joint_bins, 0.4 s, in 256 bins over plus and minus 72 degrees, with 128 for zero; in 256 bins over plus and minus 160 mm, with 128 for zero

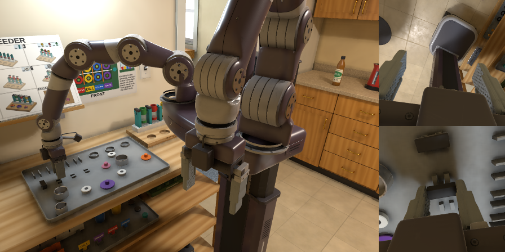R joints 31 69 14 71 0 25 -37, 457 -427 927, 1 0 -100, 11 -99 1, 39. L joints 17 -13 29 128 0 36 0, 280 255 1214, -1 0 -100, 29 -96 0, 94. Torso joints 915. Base. Camera 551 548 1538, -54 -73 -42, -81 58 3

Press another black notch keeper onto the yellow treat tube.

137 97 138 160 128 117 119 79 128 128 128 128 128 128 128 255 128 128 128 128
